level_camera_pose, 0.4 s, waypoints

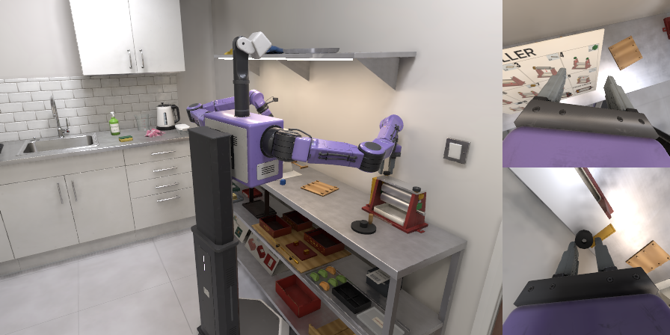R 596 506 1358, 0 100 0, -100 0 5, 33. L 138 398 1800, 57 82 3, 5 0 -100, 72. Base. Camera 691, -1 33 94, 100 2 0
R649627590500600500400500505033 L534599700557582503505500400072 B500500500

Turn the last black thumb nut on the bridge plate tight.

R648627580500600500400500505033
